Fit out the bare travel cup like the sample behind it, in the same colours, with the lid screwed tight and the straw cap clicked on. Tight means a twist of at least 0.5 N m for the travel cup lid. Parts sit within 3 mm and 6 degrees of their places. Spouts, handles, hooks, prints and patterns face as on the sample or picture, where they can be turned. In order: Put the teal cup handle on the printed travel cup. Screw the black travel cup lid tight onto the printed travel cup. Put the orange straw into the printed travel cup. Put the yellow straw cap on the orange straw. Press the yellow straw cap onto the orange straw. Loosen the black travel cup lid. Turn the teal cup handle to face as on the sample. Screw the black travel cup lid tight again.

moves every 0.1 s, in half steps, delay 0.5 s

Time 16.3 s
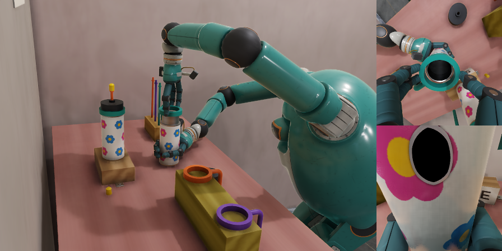C520 R485620507443509419418500557011t500481643i512510644m488510644e551599619 L491584515500600500474500403070t500545645i512459646m488458647e534525454

L500512500
L500512500m500512499
L500510500
L500510500
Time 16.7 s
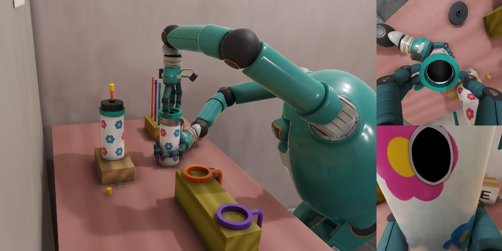C520 R485621507443509419418500557011t500481643i512510644m488510644e551599619 L491586515500600500474500403070t500546645i512459646m488458646e533525454

L500510500
L500510500
L500510500
L500510500
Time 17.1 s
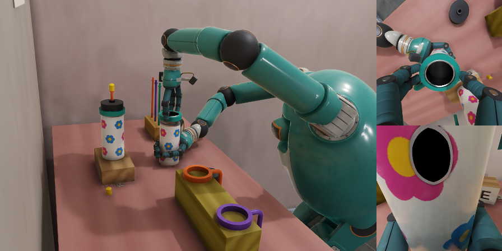C520 R485621507443509418418500557011t500481643i512510644m488510644e551599619 L491589515500600499474500403070t500546645i512459646m488458646e533526454

L500510500
L500510500
L500500500
hold
